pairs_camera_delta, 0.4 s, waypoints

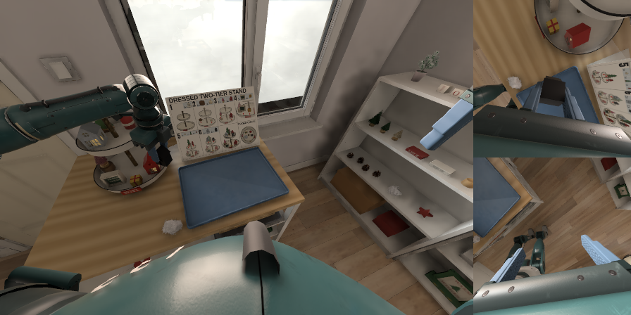R 362 -22 238, 0 70 72, 99 8 -7, 110. L -250 -13 515, -16 65 74, 31 -68 66, 37. Base. Head 6 46. Camera 579, 0 -70 -72

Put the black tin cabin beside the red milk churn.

R: position x=+0 y=+0 z=+0 | L: position x=-104 y=-105 z=+15 rotation rx=+0.6 ry=-17.3 rz=-17.0 grip=-10 | head pan=+0.0 tilt=-0.2
